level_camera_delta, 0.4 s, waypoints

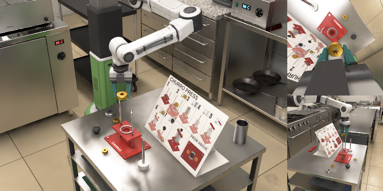R -105 855 1381, 0 100 0, -100 0 2, 49. Base. Camera 1949, -1 53 85, 100 1 0

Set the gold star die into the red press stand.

R515614484500501500490 B500500500
